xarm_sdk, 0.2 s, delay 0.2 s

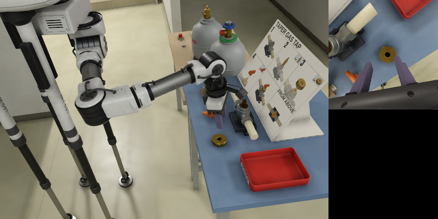R 724 -204 108, 15 2 -99, -22 -97 -5, 45. Base. Camera 683 -939 784, -16 75 -64, 99 12 -10
arm.set_servo_cartesian([724.3, -203.9, 108.4, -177.1, -8.2, -13.3])
arm.set_gripper_position(348)
base.move(0.0, 0.0, 0.0)

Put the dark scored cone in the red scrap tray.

arm.set_servo_cartesian([777.2, -139.7, 154.6, -178.5, -20.9, 5.1])
arm.set_gripper_position(269)
